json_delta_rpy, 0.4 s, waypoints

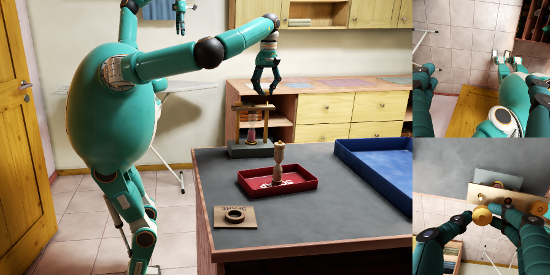R 543 -253 1106, 1 0 -100, -99 -17 -1, 20, tips 0 -19 145, 12 17 146, -12 19 147. L 289 331 1297, 0 0 -100, 0 -100 0, 126, tips 0 75 145, 12 -74 147, -12 -74 147. Base. Camera 127 -1403 1355, 15 93 -34, 99 -16 -1

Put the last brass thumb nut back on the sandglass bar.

{"right": {"position": {"x": 3.3, "y": -13.8, "z": -11.8}, "rotation": {"roll": 0.1, "pitch": 0.5, "yaw": 5.8}, "grip": 0.04, "thumb": {"thumb_x": 0.0, "thumb_y": 11.9, "thumb_z": -4.1}, "index": {"index_x": 0.0, "index_y": -7.8, "index_z": -2.8}, "middle": {"middle_x": 0.0, "middle_y": -10.4, "middle_z": -3.4}}, "left": {"position": {"x": -0.1, "y": -0.2, "z": 0.1}}}
